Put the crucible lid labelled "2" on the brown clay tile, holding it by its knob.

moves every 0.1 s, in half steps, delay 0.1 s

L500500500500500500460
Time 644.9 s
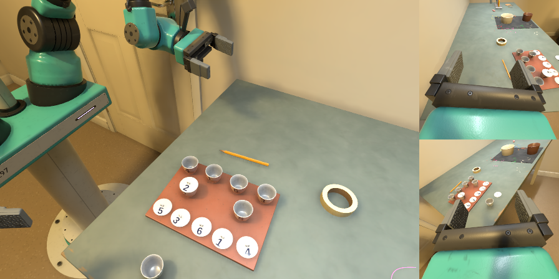C545 R436578276599514510510500401094 L506573393582513444443519420094

L490504482502498506460
L475512453503494516460
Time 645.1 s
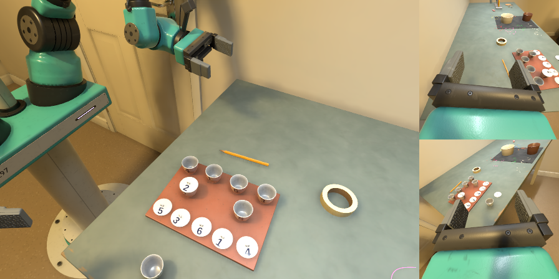C545 R436578277599514510510500401094 L505573393582513444443518420086

L461520428505490524464
L454524413508490530500
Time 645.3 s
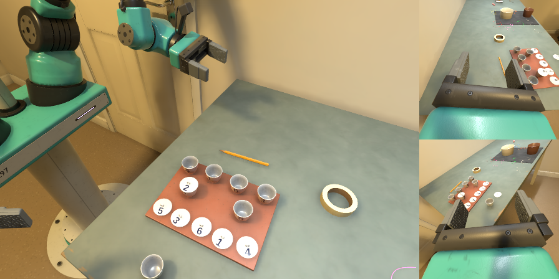C545 R436578276599514510510500401094 L502575387582520447444516419068

L450528406509490535500
L449530404509488535500
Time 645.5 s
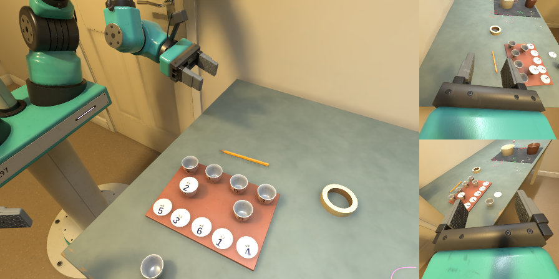C545 R436578277599514510510500401094 L497578377581531451445512417050

L450530406509488535500
L452532402509488535500
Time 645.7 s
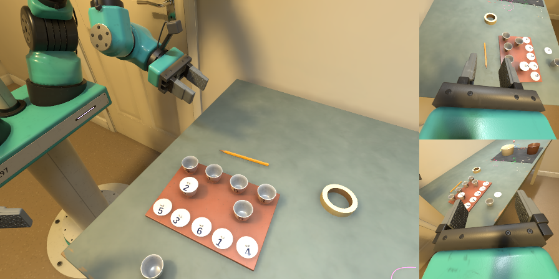C545 R436578277599514510510500401094 L491581367579543456448508415045

L454536402509488535500
L460540405509490535500
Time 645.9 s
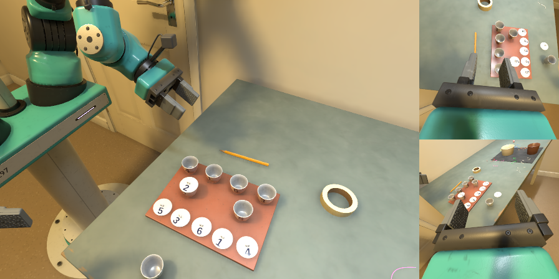C545 R436578276599514510510500401094 L486584356575554461452504413045

L467546404505492527500
L477552406502496514500
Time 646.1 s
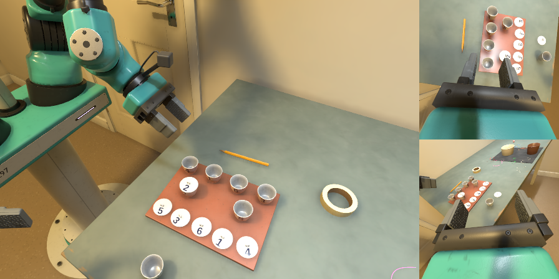C545 R436578276599514510510500400094 L481589346569564466455501411045

L491554423502498506500
L510552444
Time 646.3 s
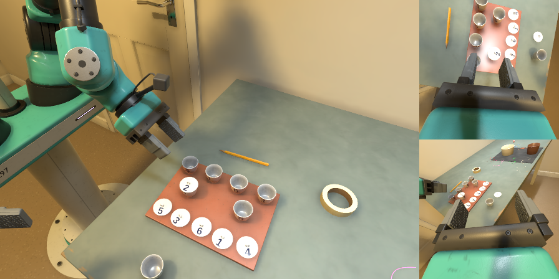C545 R436578276599514510510500400094 L479595336567567467456500410045

L515538468
L509518489
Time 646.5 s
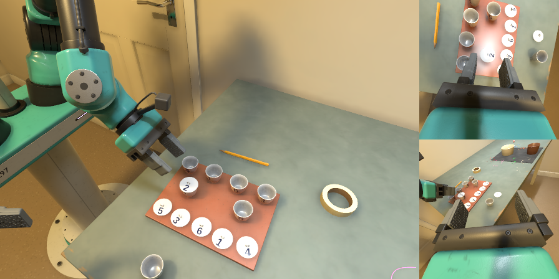C545 R436578276599514510510500400094 L480600331567567468456501410045

hold
hold
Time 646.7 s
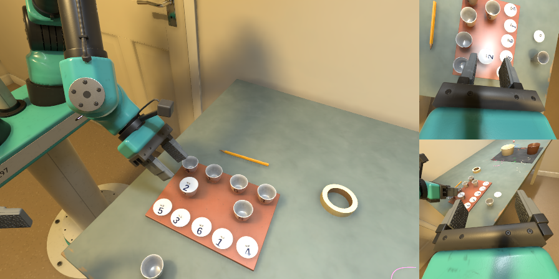C545 R436578276599514510510500401094 L481601330567567468456501410045

hold
hold
L512506495500502503471
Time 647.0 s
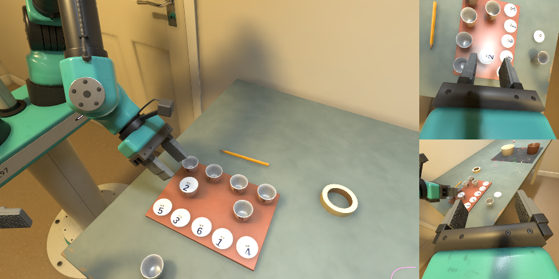C545 R436578276599514510510500401094 L481601330567567468456500410045

L523514490501502504500
L531520489502502506500
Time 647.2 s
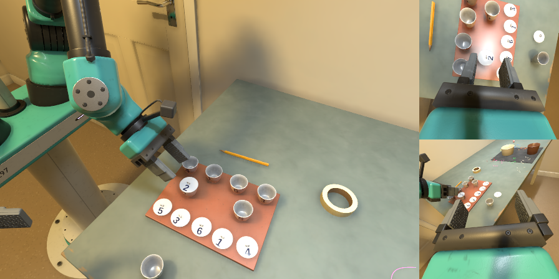C545 R436578276599514510510500401094 L482602329566568467455500411045

L529520488501504504500
L526522490501504504500
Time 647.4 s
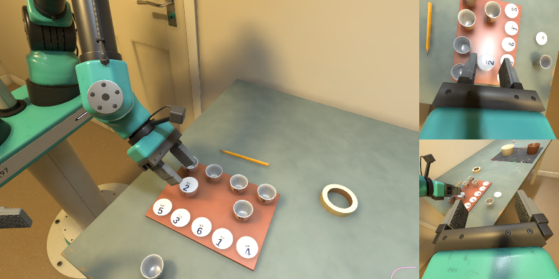C545 R436578276599514510510500401094 L486605328564570467454500411041

L520522493
L512518495
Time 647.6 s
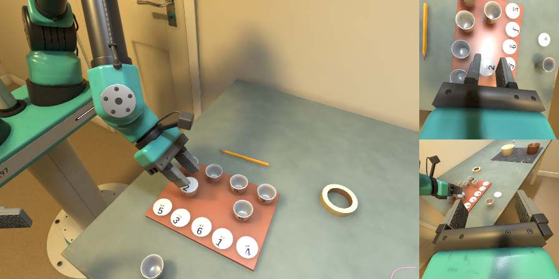C545 R436578276599514510510500401094 L488607327563571467454500411027

L505514496
hold
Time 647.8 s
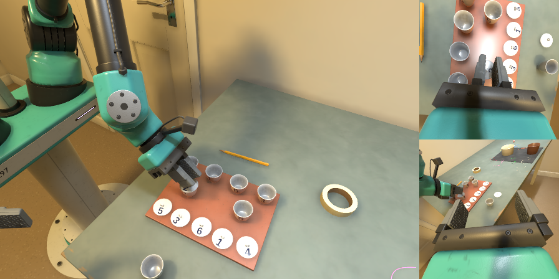C545 R436578276599514510510500401094 L489608327563571467453500412016

hold
L500500500500500500484
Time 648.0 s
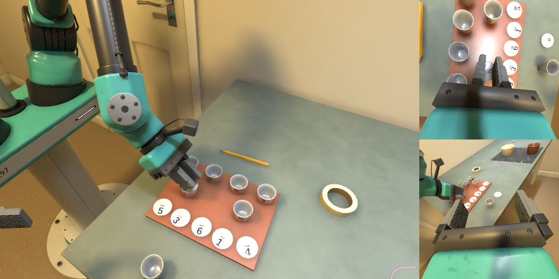C545 R436578276599514510510500401094 L489609326563571467453500412016

hold
hold
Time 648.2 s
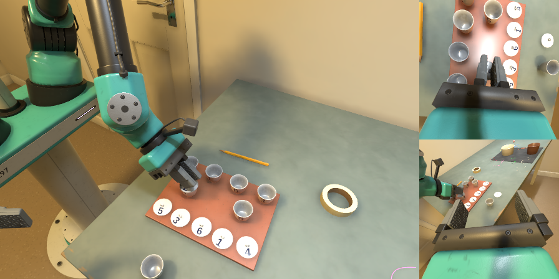C545 R436578276599514510510500401094 L489609326563571467453500412007

hold
L500498500
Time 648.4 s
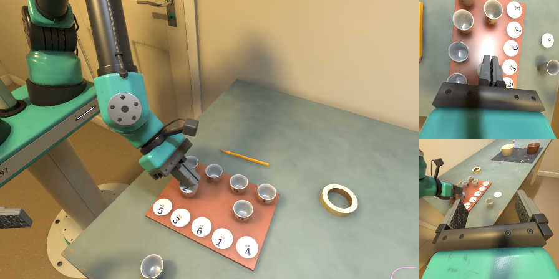C545 R436578276599514510510500401094 L489609326563571467453500412002

L500492500
L500484500
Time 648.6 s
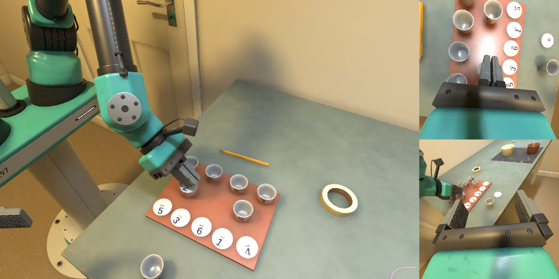C545 R436578276599514510510500401094 L489608326563571467453500412002

L500476500
L500472500
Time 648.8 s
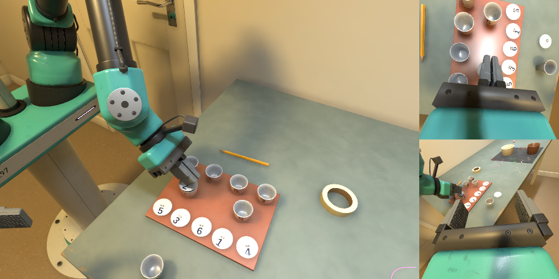C545 R436578276599514510510500401094 L489607326563571467453500412002

L500482500
hold
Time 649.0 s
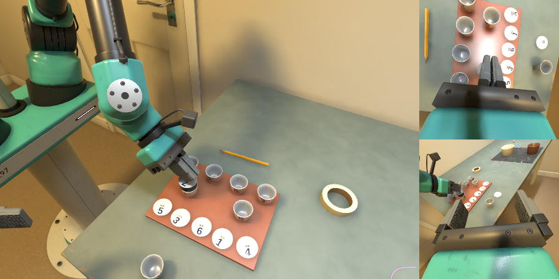C545 R436578276599514510510500401094 L489604326563571467453500412002

hold
L521496490
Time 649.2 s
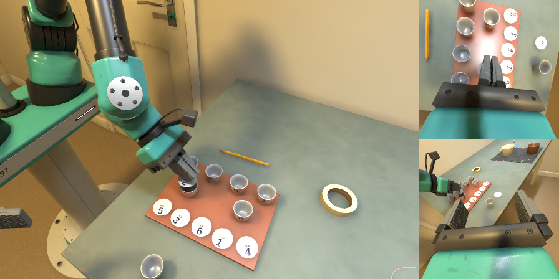C545 R436578276599514510510500401094 L489604326563571467453500412002

L541494480
L556500473
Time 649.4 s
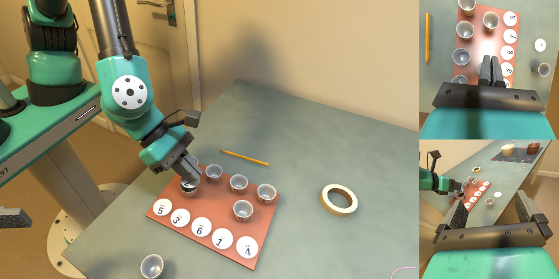C545 R436578276599514510510500401094 L492603325563571467454500411002

L557510469
L547532475
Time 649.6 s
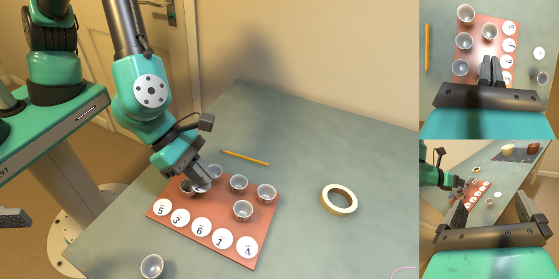C545 R436578276599514510510500401094 L498603322563571467454500411002

L531548484
L515550493
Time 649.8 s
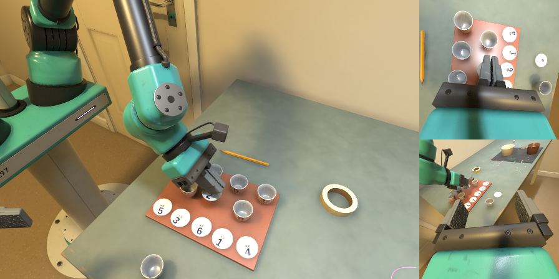C545 R436578276599514510510500400094 L503608319562571467453500411002

L506542498
L500530500
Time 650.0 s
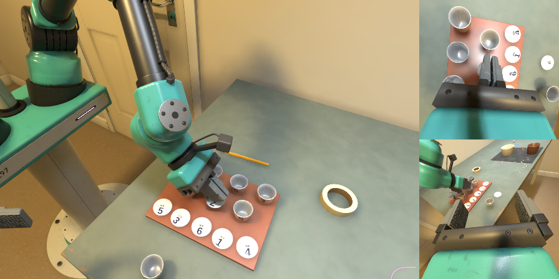C545 R436578276599514510510500400094 L504613319562571467453500412002

L500522500
hold
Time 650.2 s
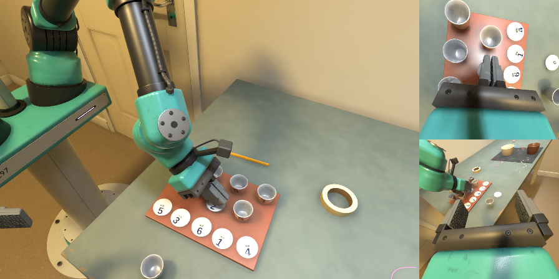C545 R436578276599514510510500401094 L504616319563571467453500412002

hold
hold
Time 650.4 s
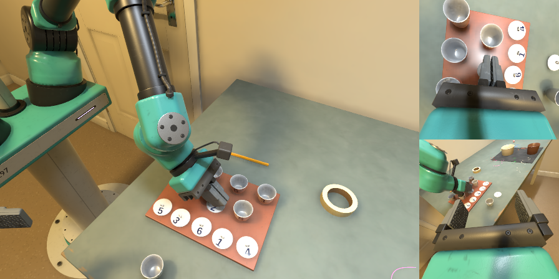C545 R436578276599514510510500401094 L504616319563571467453500412002

hold
L500500500500500500513
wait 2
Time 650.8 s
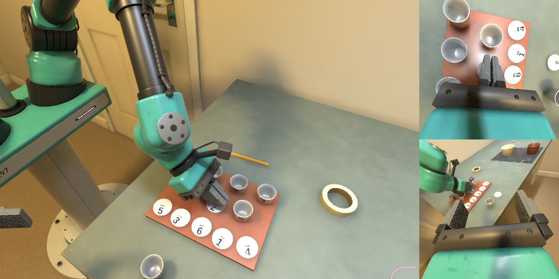C545 R436578276599514510510500401094 L504616319563571467453500412003

hold
L497492500
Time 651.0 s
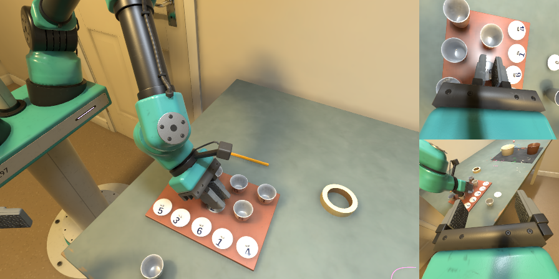C545 R436578276599514510510500401094 L504616319563571467453500412015

L496476501
L493458504500500500537
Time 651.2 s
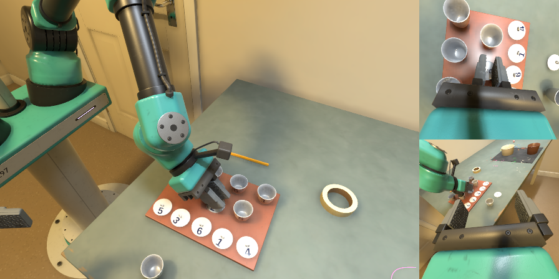C545 R436578276599514510510500401094 L504615319563571467453500412015

L487444509
L475434514
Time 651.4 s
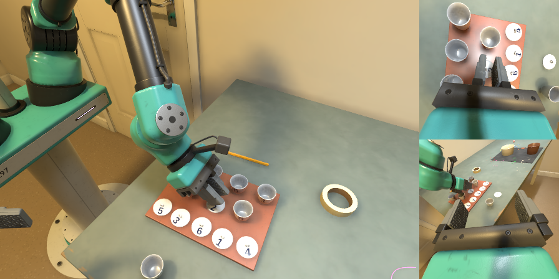C545 R436578276599514510510500401094 L503610319563571467453500411023

L466428519
L459430520
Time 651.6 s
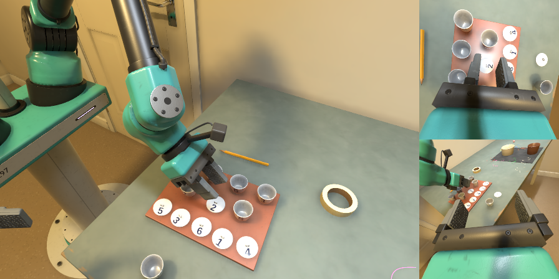C545 R436578276599514510510500401094 L501604321563570467453500411036

L456434522
L459444523
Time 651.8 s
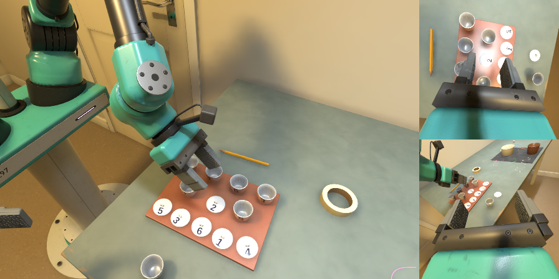C545 R436578276599514510510500401094 L497597323563570467453500411052

L466456519
L476472513
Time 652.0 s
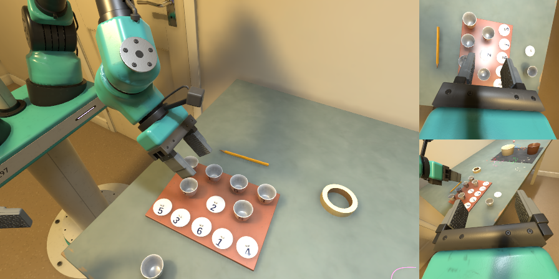C545 R436578276599514510510500401094 L491589326563570467453500412052

L488488505
hold
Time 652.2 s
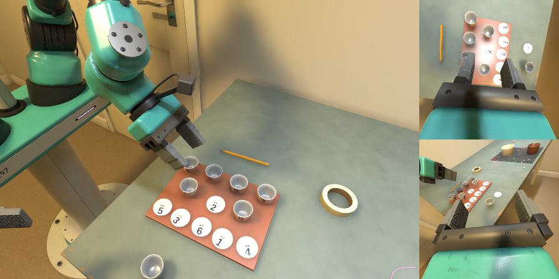C545 R436578276599514510510500401094 L489587327563570467454500411052

hold
hold
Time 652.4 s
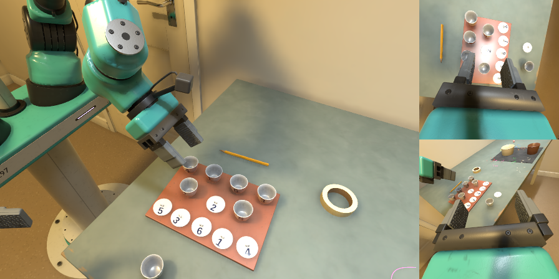C545 R436578276599514510510500401094 L489587327563571467453500411052

hold
hold
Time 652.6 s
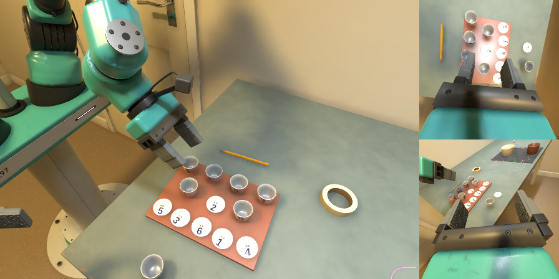C545 R436578276599514510510500401094 L489587327563571467453500411052

hold
hold
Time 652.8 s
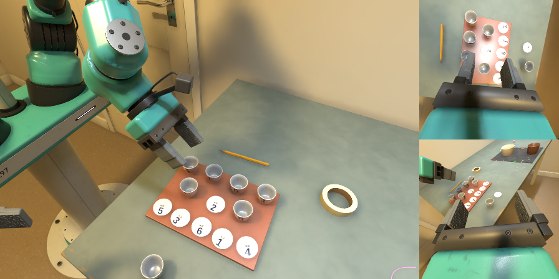C545 R436578276599514510510500401094 L489587327563571467453500411052

hold
hold
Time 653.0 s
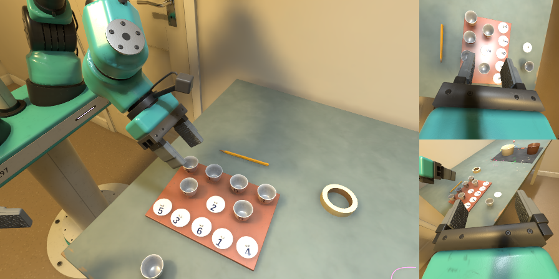C545 R436578276599514510510500401094 L489587327563571467453500411052

done
